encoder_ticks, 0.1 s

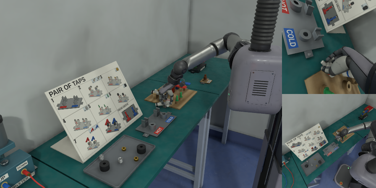R joints 112 89 45 125 -120 -49 37, 391 -273 35, -20 -2 -98, 97 15 -20, 11, tips 13 22 104, 13 56 105, 5 36 63, -8 34 55. Torso joints 767. Base. Camera 228 861 639, 23 -87 -43, -97 -25 -3
3320,3065,2557,3466,688,1490,2471,11,13,22,104,13,56,105,5,36,63,-8,34,55,767,0,0,2048

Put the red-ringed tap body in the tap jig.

3318,3065,2555,3466,684,1494,2474,11,13,22,104,13,56,105,6,37,62,-8,34,55,767,0,0,2048
